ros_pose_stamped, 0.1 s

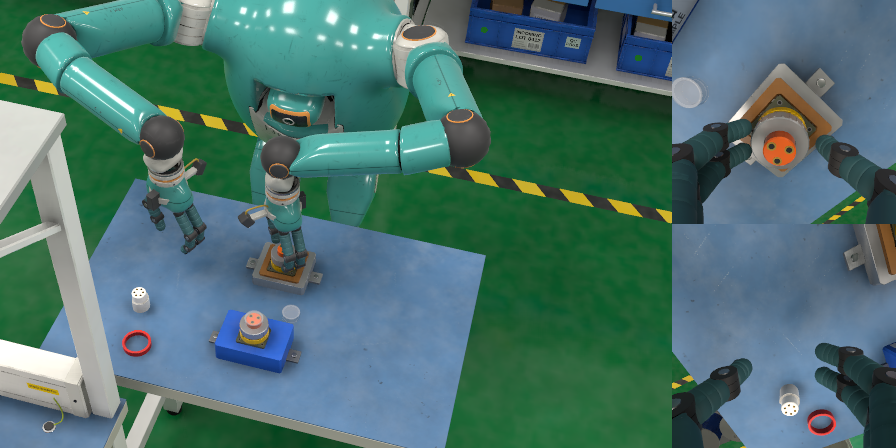R 507 -120 907, -1 1 -100, 40 92 0, 54, tips 0 -36 146, 12 35 147, -12 35 147. L 452 67 859, 1 1 -100, -77 -64 -1, 55, tips 0 36 145, 12 -35 147, -12 -36 147. Base. Camera 1608 408 2263, -66 -14 -74, -25 97 4
right_pose: {position: {x: 0.5071, y: -0.1198, z: 0.9067}, orientation: {x: -0.202, y: -0.979, z: -0.002, w: 0.004}}
right_gripper: {position: 0.0538}
right_thumb: {thumb_x: 0.0000, thumb_y: -0.0363, thumb_z: 0.1458}
right_index: {index_x: 0.0115, index_y: 0.0346, index_z: 0.1469}
right_middle: {middle_x: -0.0115, middle_y: 0.0346, middle_z: 0.1469}
left_pose: {position: {x: 0.4517, y: 0.0667, z: 0.8590}, orientation: {x: -0.905, y: 0.426, z: -0.001, w: 0.007}}
left_gripper: {position: 0.0546}
left_thumb: {thumb_x: 0.0000, thumb_y: 0.0361, thumb_z: 0.1450}
left_index: {index_x: 0.0115, index_y: -0.0354, index_z: 0.1465}
left_middle: {middle_x: -0.0115, middle_y: -0.0357, middle_z: 0.1468}
base: {forward: 0.0000, left: 0.0000, turn_left: 0.000}

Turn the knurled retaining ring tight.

right_pose: {position: {x: 0.5072, y: -0.1199, z: 0.9069}, orientation: {x: -0.203, y: -0.979, z: -0.001, w: 0.005}}
right_gripper: {position: 0.0541}
right_thumb: {thumb_x: 0.0000, thumb_y: -0.0366, thumb_z: 0.1458}
right_index: {index_x: 0.0115, index_y: 0.0345, index_z: 0.1470}
right_middle: {middle_x: -0.0115, middle_y: 0.0350, middle_z: 0.1470}
left_pose: {position: {x: 0.4524, y: 0.0660, z: 0.8591}, orientation: {x: -0.979, y: 0.203, z: 0.000, w: 0.007}}
left_gripper: {position: 0.0552}
left_index: {index_x: 0.0115, index_y: -0.0357, index_z: 0.1465}
left_middle: {middle_x: -0.0115, middle_y: -0.0364, middle_z: 0.1469}
